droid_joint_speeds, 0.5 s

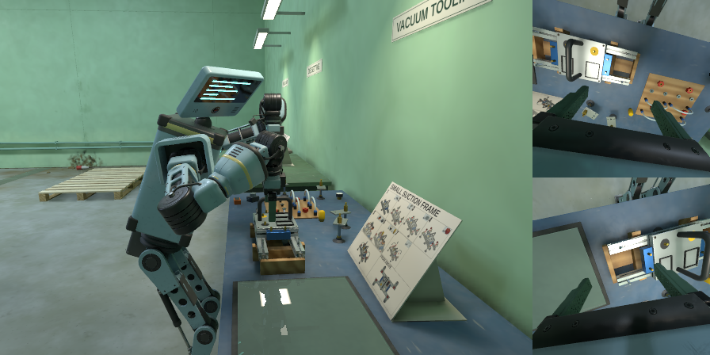R joints 27 77 19 125 105 -111 38, 321 -406 220, 0 22 -97, -2 97 22, 110. L joints 125 5 -68 95 -73 111 -84, 364 -34 338, 0 0 -100, 0 100 0, 110. Torso joints 458. Base. Camera 235 -1422 529, 7 98 -20, 100 -7 -1

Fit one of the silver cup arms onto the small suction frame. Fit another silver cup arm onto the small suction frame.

[0.67, -0.17, -0.72, -0.14, -0.06, 0.01, -0.09, 0.00, 0.00, 0.00, 0.00, 0.00, 0.00, 0.00, 0.00, 0.00, 0.000, 0.000, 0.000, 0.000]
